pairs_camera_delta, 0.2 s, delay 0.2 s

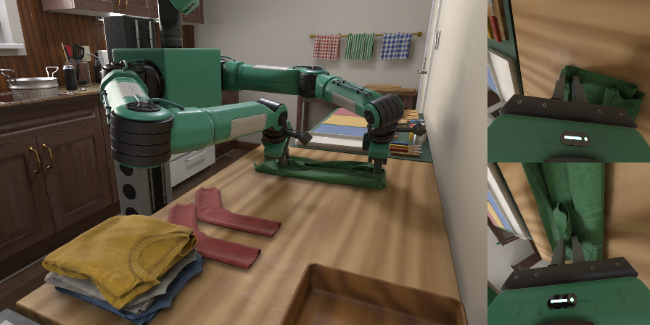R 125 -10 1016, 29 54 79, -33 83 -45, 14. L 393 12 984, 22 68 71, -37 73 -58, 15. Base. Camera 352, -1 -95 -32

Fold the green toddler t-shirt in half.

R: position x=-4 y=+3 z=-9 grip=+2 | L: position x=-3 y=+1 z=-7 grip=+2 | base forward=+0 left=+0 turn_left=+0.0
